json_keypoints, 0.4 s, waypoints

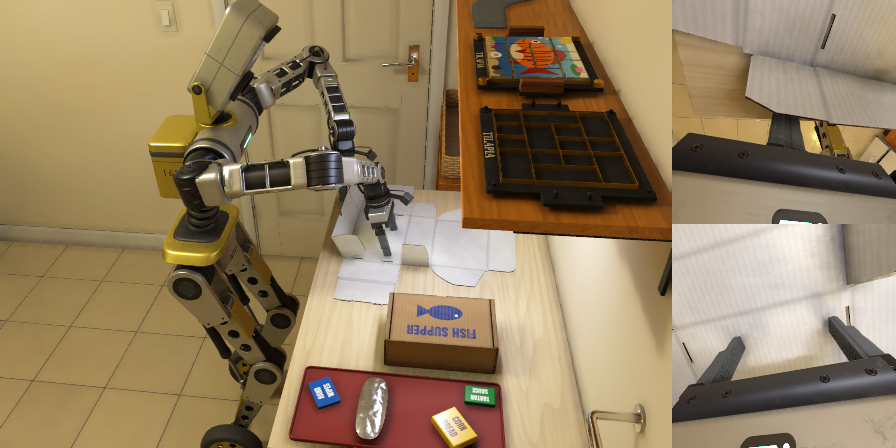R 483 4 19, 25 -3 -97, -9 -100 0, 110. L 330 193 31, -2 -17 -99, -9 -98 17, 0. Base. Camera 541 -1401 1060, -12 81 -57, 99 12 -4
{"right": {"points": [452.6, 7.1, 135.6, 488.8, 68.6, 19.3, 476.9, -60.4, 19.6]}, "left": {"points": [331.8, 213.1, 148.8, 328.8, 183.0, 32.2, 330.6, 202.6, 28.8]}, "base": [0.0, 0.0, 0.000]}

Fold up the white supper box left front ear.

{"right": {"points": [452.1, 6.6, 119.9, 488.8, 68.2, 3.9, 476.9, -60.8, 4.0]}, "left": {"points": [332.5, 213.1, 142.8, 329.8, 183.0, 26.2, 331.6, 202.6, 22.8]}, "base": [0.0, 0.1, 0.000]}
